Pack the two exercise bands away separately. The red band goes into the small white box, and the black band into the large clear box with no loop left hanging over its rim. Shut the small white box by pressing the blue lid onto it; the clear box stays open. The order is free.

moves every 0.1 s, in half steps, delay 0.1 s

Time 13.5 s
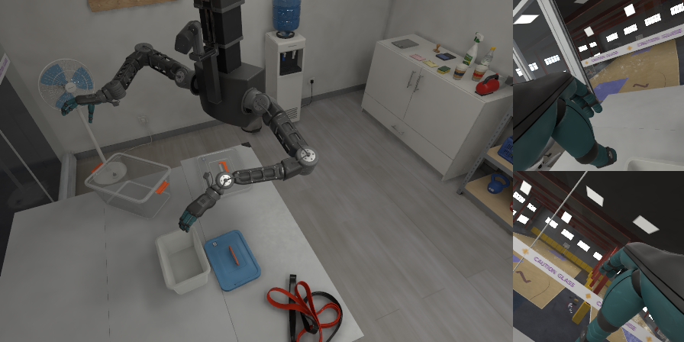C545 R277706556442574467437433461096t515488623i521606624m504606625r487607622e334681672 L423749431455586478546544577055t515489624i521419625m504418625r488419622e543722489

Lt500496500i500503500m500501500
Lt500501500i500499500
L500498496
L505494485498498501500
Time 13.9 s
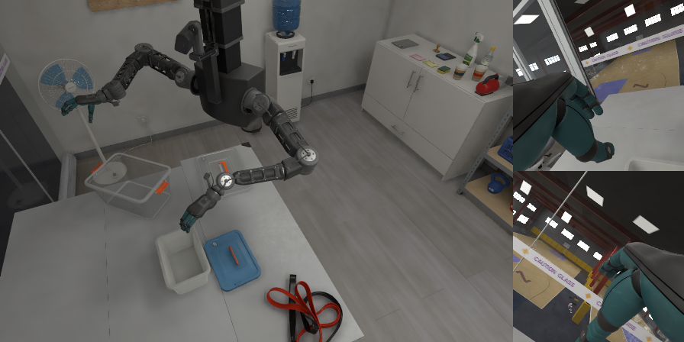C545 R277706556442574467437433462096t515488623i521606624m504606625r487607622e334681672 L423749431455586478546544577047t515483624i521423625m504420625r488419622e543722490

L512488471496494500500e501506502
L521482457496492500500e500512504
L531476444496490501500e500510504
L543470431494486502500e502508506
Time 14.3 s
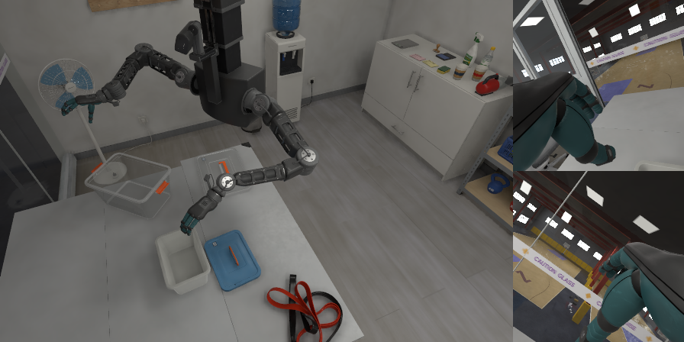C545 R277706556442574467436433461096t515488623i521606624m504606625r487607622e334681672 L425747425456586475543545578051t515487624i521420625m504420625r488419622e542723490

L556466419494484500500e500512506
L570466412494482500500e501516508
L586466407494480500500e504516509
L602468405496478501500e504516509
